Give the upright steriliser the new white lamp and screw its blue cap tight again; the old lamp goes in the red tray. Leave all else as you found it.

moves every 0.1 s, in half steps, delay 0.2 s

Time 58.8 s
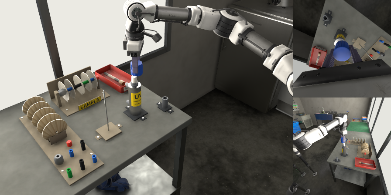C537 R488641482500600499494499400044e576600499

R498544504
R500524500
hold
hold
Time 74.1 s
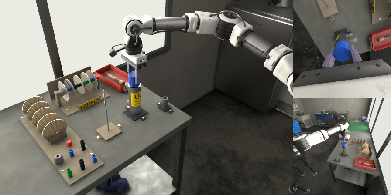C537 R486655484499600501449499586044e576602500

R498502500496610498500
R498502500496610498500
R498502500496612500500
R498502500498612500500
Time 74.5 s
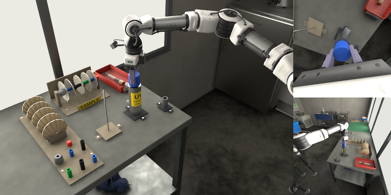C537 R486655484500600501528499596044e576600499

R498502500498612500500
R498502500498612500500
R500502500498612500500
R500502500498612500500
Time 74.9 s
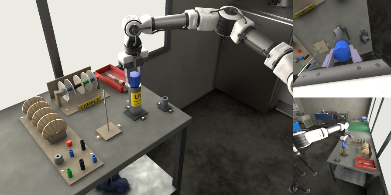C537 R486655484500600501584499554044e576597498

R500502500498612500500e498492498
R500502500498612500500
R500502500498612500500
R500502500498604498500
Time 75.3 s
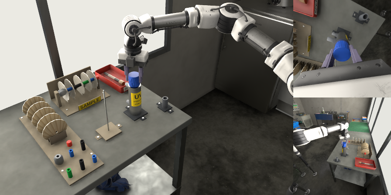C537 R486655484500600501594500466044e576595497

R500502500498566498500
hold
R500502500498504500500
hold
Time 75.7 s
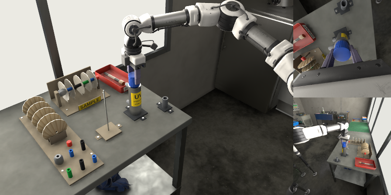C537 R486656484500600500551501414044e576592496

hold
R500502500498500500511
hold
hold
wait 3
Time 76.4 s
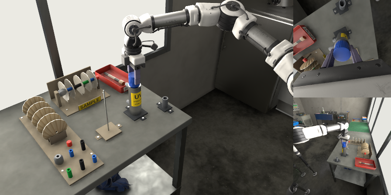C537 R486656484500600500549501413044e576592496

R500498500500492500500
R500500500500454500500
R500500500500414500500
R500500500500394500500
